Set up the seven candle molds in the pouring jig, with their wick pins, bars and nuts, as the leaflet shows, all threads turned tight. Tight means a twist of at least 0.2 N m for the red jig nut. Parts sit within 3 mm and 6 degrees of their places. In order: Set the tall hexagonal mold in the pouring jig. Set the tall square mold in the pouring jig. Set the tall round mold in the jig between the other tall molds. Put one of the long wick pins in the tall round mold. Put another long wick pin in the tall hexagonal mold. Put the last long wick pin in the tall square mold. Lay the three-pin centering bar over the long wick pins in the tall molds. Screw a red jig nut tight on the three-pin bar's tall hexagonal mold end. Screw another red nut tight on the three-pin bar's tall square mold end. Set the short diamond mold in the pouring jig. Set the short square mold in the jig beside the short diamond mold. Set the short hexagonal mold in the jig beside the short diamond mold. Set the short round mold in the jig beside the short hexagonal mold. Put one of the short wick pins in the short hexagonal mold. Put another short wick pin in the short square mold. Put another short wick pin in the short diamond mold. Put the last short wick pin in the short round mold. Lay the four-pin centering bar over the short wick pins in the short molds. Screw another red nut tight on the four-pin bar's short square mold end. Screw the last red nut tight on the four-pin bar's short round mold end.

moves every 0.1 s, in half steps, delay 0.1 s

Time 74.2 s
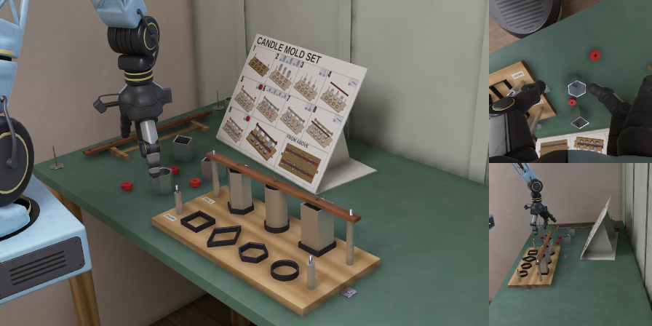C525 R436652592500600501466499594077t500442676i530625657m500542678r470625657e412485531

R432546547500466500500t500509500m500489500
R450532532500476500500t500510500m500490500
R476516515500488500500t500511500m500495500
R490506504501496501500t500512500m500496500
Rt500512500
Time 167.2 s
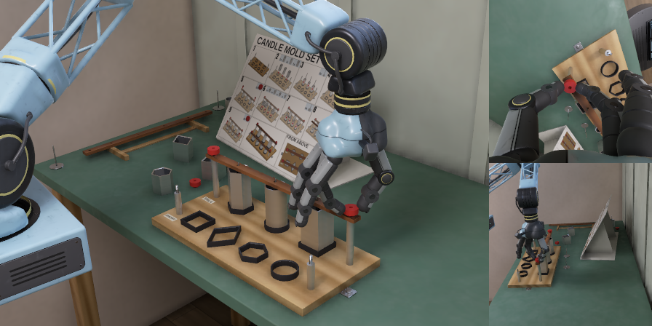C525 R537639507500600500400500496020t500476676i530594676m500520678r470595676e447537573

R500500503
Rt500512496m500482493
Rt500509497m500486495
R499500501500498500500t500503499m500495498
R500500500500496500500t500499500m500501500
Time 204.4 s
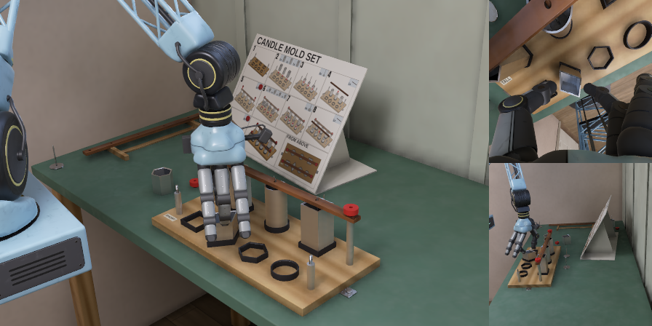C525 R480652534501600497510497401050t500462675i530621660m500535678r470621660e399504563

Ri500504497
hold
Rt500494503i500498501m500506502r500497503
Rt500480505i500488509m500520504r500488509
Rt500462504i500476516m500540503r500475516
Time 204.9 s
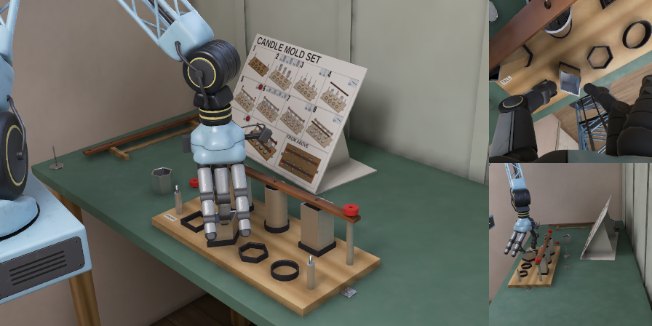C525 R480652534500600497510497401053t500461676i530624658m500537678r470624658e399505563

Rt500454499i500474516m500544499r500476515
Rt500466497i500478512m500530497r500478512
Rt500479495m500516496
Rm500508498
Rt500494498
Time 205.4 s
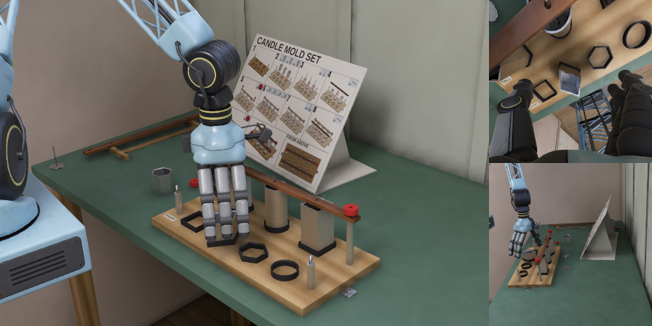C525 R480652534500600497510497401149t500413678i530593677m500585679r470593677e399505563

R500498500t500497498i500498500m500500499r500498500
R498482507500498500500t500503499i500495500m500494500r500495500
R498460518500494500500t500507500i500492500m500491500r500492500
R497434537500486500500t500509500i500491500m500490500r500491500
R495416555500478500500t500510500i500490500m500490500r500490500e430472468
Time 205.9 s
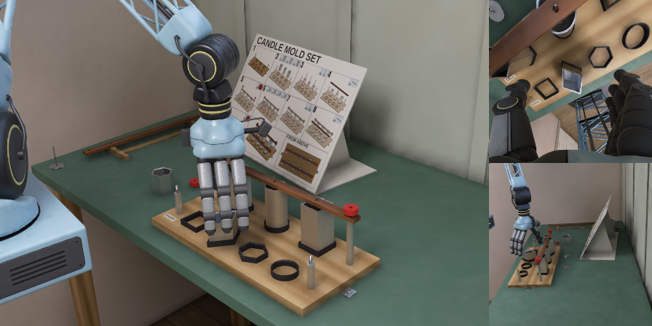C525 R480648535501600497512497401148t500412676i530585678m500583678r470585679e396503561

R492412575500470500500t500509500i500490500m500490500r500490500e427476468
R490424590500464500500t500508500i500489500m500490500r500490500e438484474
R490450607499458501500t500506500i500489500m500489500r500490500
R490476619499454501500t500506499i500489500m500489500r500490499
R489494626501452501500t500507499i500489500m500489500r500490500
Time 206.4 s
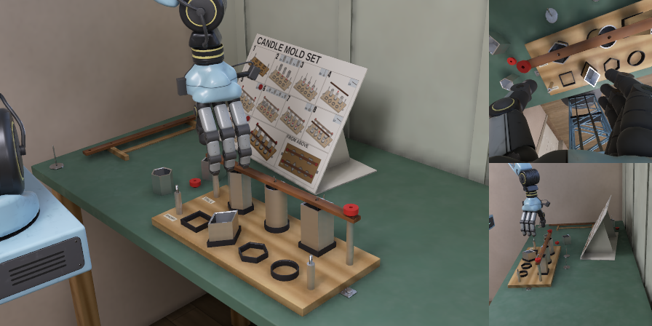C525 R478629556502600497539497408119t500425677i530569678m500567678r470569679e379497554

R489500626501452501500t500508499i500489500m500489500r500489500e497514517
R489504626501452501500t500509500i500489500m500489500r500489500e498520524
R487508627503452500500t500510500i500489500m500489500r500489500e504522527
R490530616503454500500t500510500i500489500m500488500r500489500
R490556602503460500500t500510500i500488500m500488500r500489500
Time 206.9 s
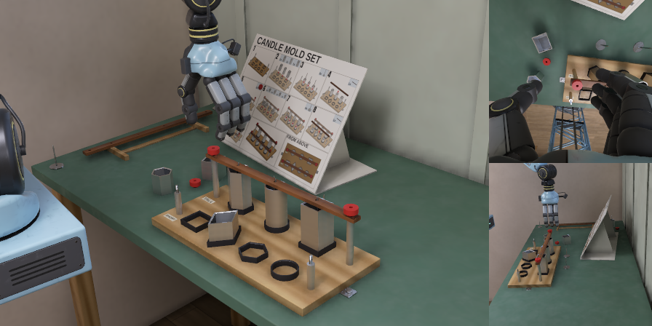C525 R475629589502600497574496433091t500436676i530552678m500550678r470553678e378502560

R493582585503468500500t500510500i500488500m500489500r500488500
R494594568503474500500t500510500i500495500m500495500r500490500e523552553
R495584547503480500500t500510500i500495500m500497500r500495500
R497564534503486500500t500511500m500498500r500497500
R498534518t500512500i500497500
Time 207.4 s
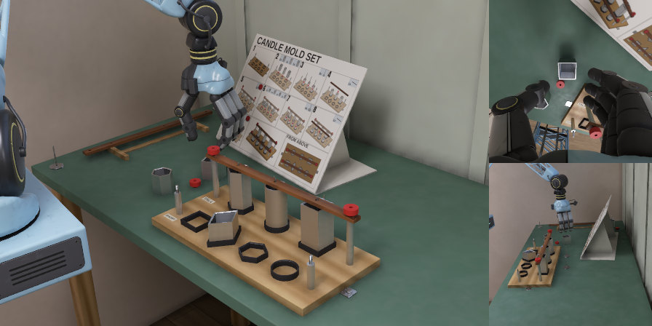C525 R473648610503600498590497457065t500450676i530539678m500538678r470538678e383514573

Rt500503499i500497499m500497499r500496499
Rt500501500i500499500m500500499r500499500
R500500497t500502500
Rt500504500i500499500m500499500r500499500
Rt500510498i500495499m500495500r500495499
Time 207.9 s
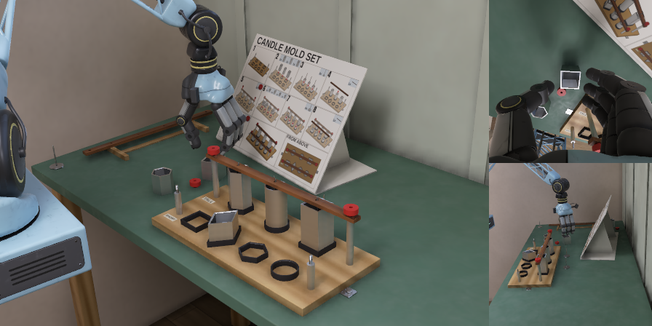C525 R473653612503600499591497459055t500458676i530536678m500536678r470536678e384516574

R500504500t500502500i500501500m500500501r500501500
R501514499i500501500r500502500
R501528499t500498501
R501538499i500501500
R500540500
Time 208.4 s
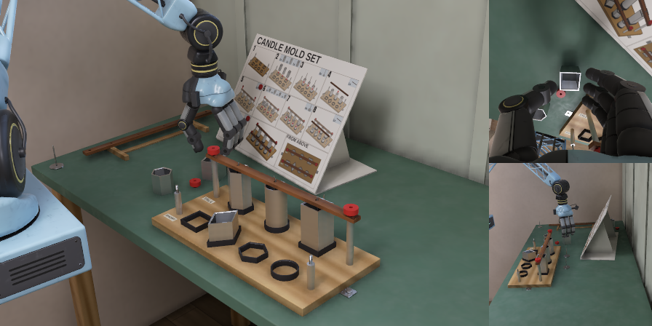C525 R473656612503600499591497459050t500462676i530535678m500535678r470536678e386518576

R500534500
R500524500
R500512500e498510507
hold
hold
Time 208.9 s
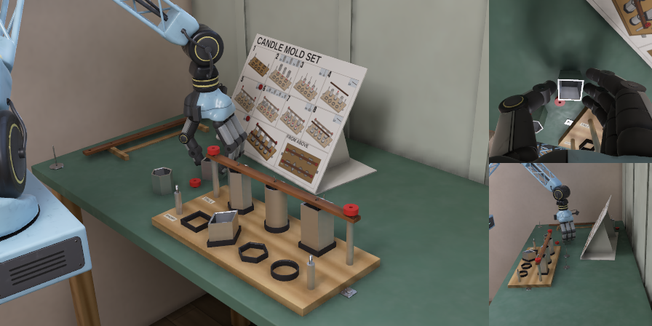C525 R473664612503600499591497459051t500461676i530536678m500535678r470536678e387522579

hold
Rt500503500i500498500m500496500r500498500
Rt500505500i500496500m500495500r500495500
Rt500505500i500496500
Rt500504500i500496500r500496500
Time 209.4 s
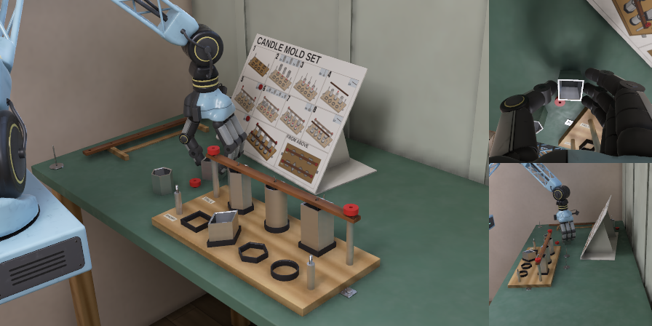C525 R473663612503600499591497459044t500464676i530533678m500532678r470533678e387522579

Rt500504499i500499500m500497499r500499500
Rt500508497i500497499m500494498r500497499
Rt500511497i500496499m500493498r500496499
Rt500509497r500497499
Rt500508499i500497500m500491499r500497500
Rt500507499m500491498
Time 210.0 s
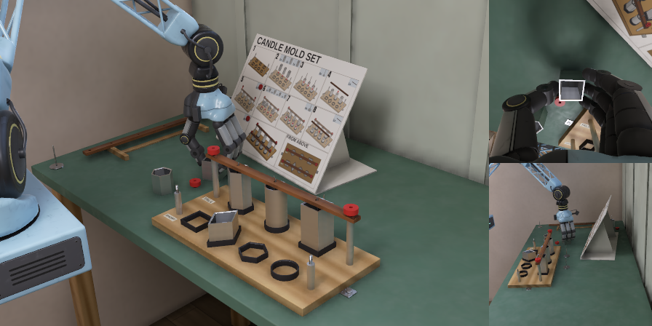C525 R473663612503600499591497459039t500469675i530529677m500532678r470529677e387522579

Rt500505499i500499500m500492498r500498500
R500490497t500504499i500501500m500494499r500501500
R497466494500498500500t500502499i500502500m500495499
R492436486500492500500t500501500
R481406469500482500500m500495499r500501500e472432440
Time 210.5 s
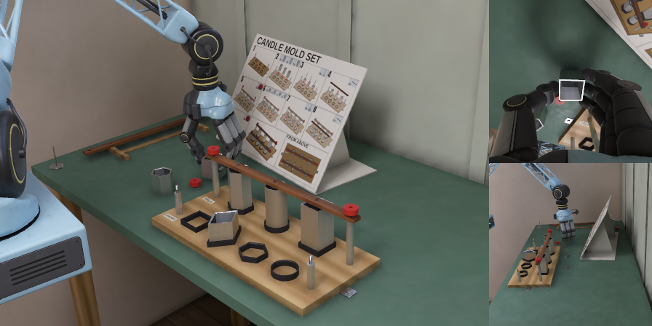C525 R473661612503600499592497460040t500469675i530529677m500532679r470529677e386520577

R472394449500472500500m500494499e467416420
R464396434500466500500t500503499
R463410427497462500500e473416401
R464430418497456500500e477428405
R467446412497452500500r500499500e488432402
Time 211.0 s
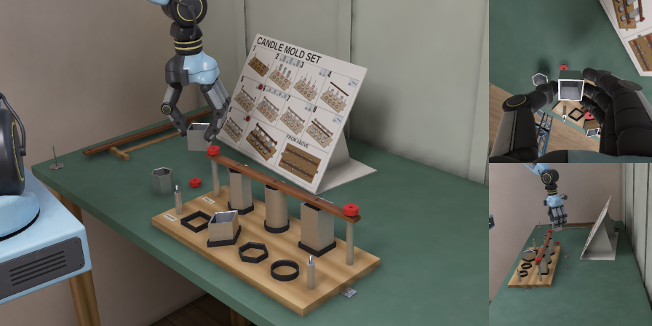C525 R466636598504600501599497484040t500467676i530530677m500531679r470530677e379499556

R476470398497446500500t500504499i500499500e513434398
R489500380497438500500e537440400
R502526378499438501500m500494498e553456420
R513538390499444501500
R520544405497452500500
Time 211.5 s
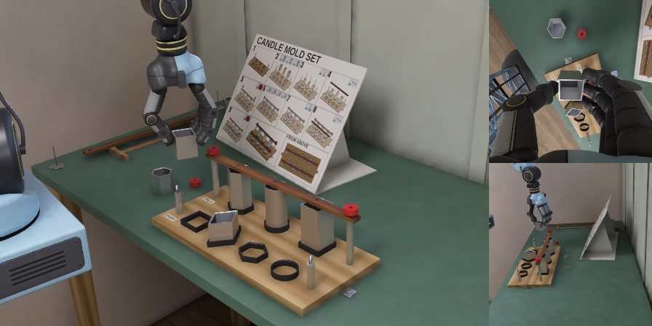C525 R461631571503600502594496534040t500468676i530529677m500531679r470529677e385482530

R521556424497462500500e538508519
R519566439499470499500e526526558
R515570455499478499500e529532567
R512564466499484499500e540528550
R507548479
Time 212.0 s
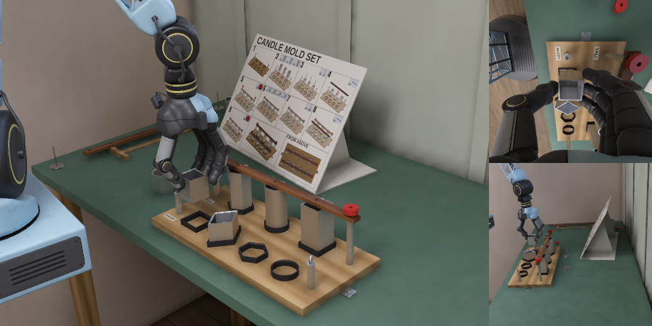C525 R465646552502600502578497563040t500468676i530529677m500531678r470529677e396484535

R503524492500496500500
hold
hold
hold
R499510501
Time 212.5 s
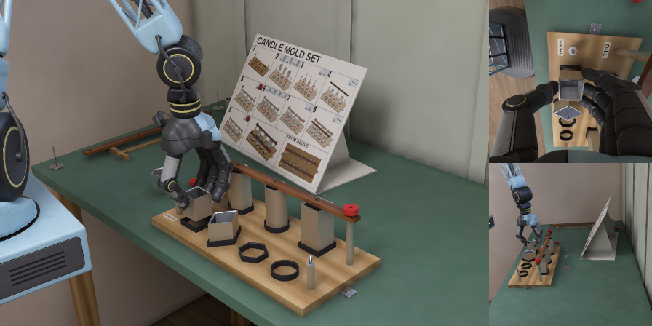C525 R466653549502600502575497566040t500468676i530529677m500531678r470529677e402487539

R499522501
R500528500
R500526500
R499516499
hold
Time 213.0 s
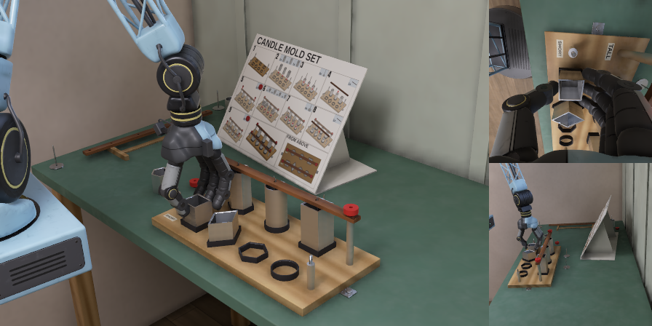C525 R466658550502600502575497566040t500468676i530529677m500531678r470529677e405489542

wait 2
Rt500503499m500496499
Rt500501500m500499500
Rt500499500m500501500
Ri500501500r500501500
Rt500499500i500502500m500501500r500502500
Rt500499500m500501500
Rt500496500i500504500m500503500r500504500
Rt500496500i500504500m500503500r500504500
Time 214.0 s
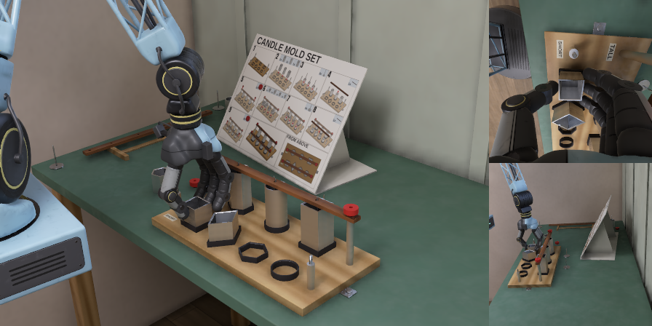C525 R466659549502600502575497566043t500466676i530530677m500533678r470530677e406490542

Rm500503500r500504500
Ri500503500
R500496500r500502500
R500478500t500499500
R499454504500502500500i500501501
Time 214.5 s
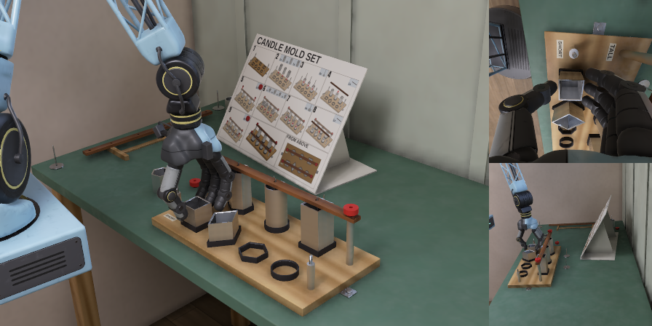C525 R466659550502600502575497566050t500462676i530535677m500536678r470535678e406490542

R490432518500510500500e448468453
R483420534500518500500e447462434
R478426549500524500500e460466433
R475440558499528501500e472476446
R469452566499532501500e474486467
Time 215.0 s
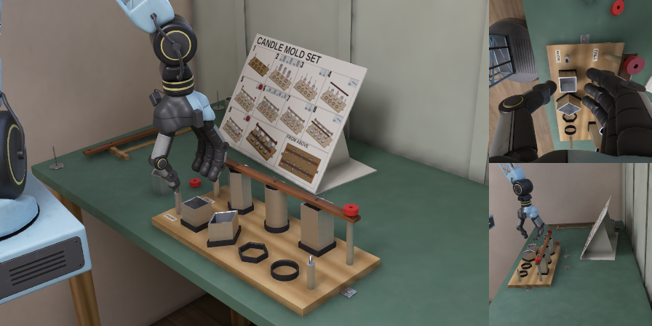C525 R463642556503600502582497558051t500462676i530536678m500536678r470536678e395481528

R462470582499540501500
R454492598500548500500
R452522605500552500500
R454544601500550500500
R459560587501544501500
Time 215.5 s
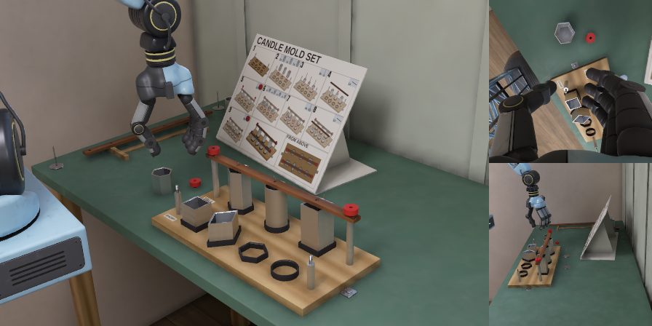C525 R453637578503600500597497523051t500462676i530536678m500536678r470536678e384484534

R462568579503540500500e465562590
R472560560503532500500e472552572
R480544542503522500500e482538548
R493522521e496518521
R497508506
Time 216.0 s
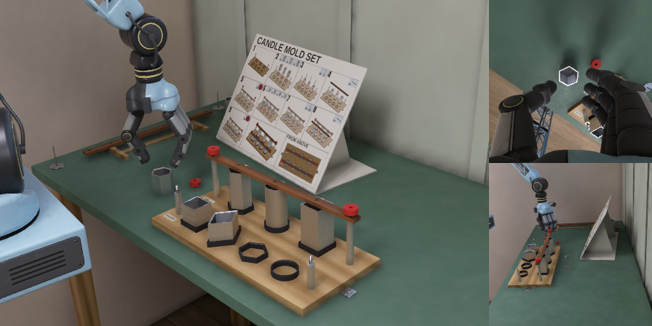C525 R444652597503600499599496490051t500462676i530536678m500536678r470536678e375498555

R500500500
hold
hold
hold
R500510500
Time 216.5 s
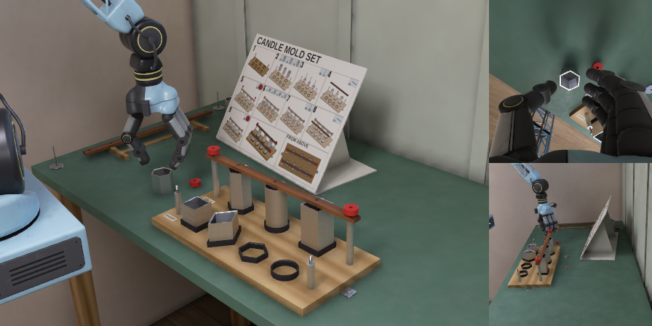C525 R444653598503600500599497489051t500462676i530536678m500536678r470536678e375499555

R500524500
R500536500
R500540497
R500536497
R500528500
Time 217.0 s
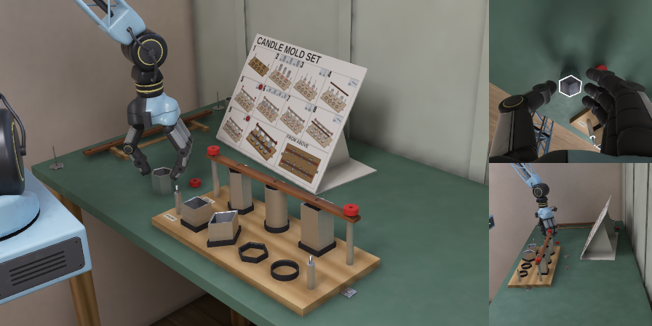C525 R444661597503600499599497489051t500462676i530536678m500536678r470536678e377502559

R500514500
hold
hold
hold
Rt500501501i500498500m500498500r500499501
Rt500505501i500495500m500494500r500496501
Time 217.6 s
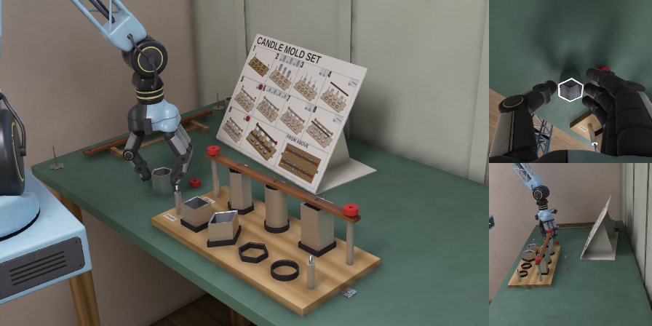C525 R444663597503600500599497489051t500462676i530536678m500536678r470536678e378504561

Rt500505500i500495500
Rt500506500i500495500m500494500r500494500
Rt500504499i500498499m500498499r500498499
Rt500509498i500496499m500495499r500496499
Rt500514496i500494498m500492498r500494498
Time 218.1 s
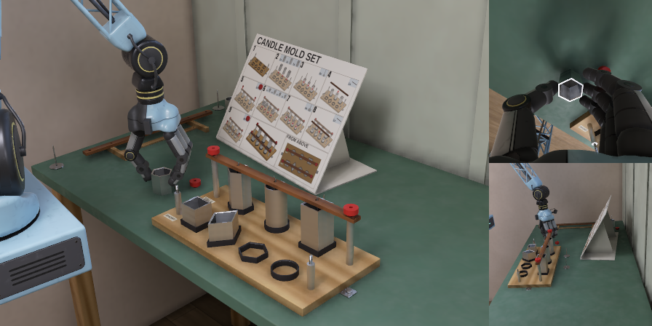C525 R444663597503600500599497489041t500467676i530530678m500531678r470530678e378504561

hold
Ri500495499m500489497r500495499
Rt500507498i500498500m500490498r500498500
Rt500505499i500500501m500491498r500500501
R501496499t500502500i500502501m500492499r500502501
R504476496t500501500i500503501m500493499r500503501
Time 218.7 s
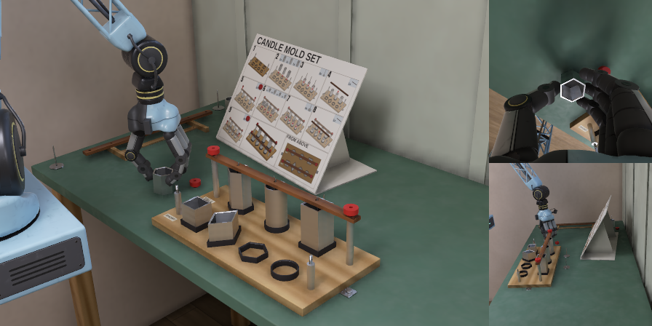C525 R444663597503600500599497489039t500471675i530524677m500533679r470524677e378504561

R507452487t500501500
R519428468500496500500t500501500i500503501m500494499r500503501e494458448
R535412447500494500500t500501500m500495499e501446432
R545408431500492500500e511442420
R548412423500492500500r500501500
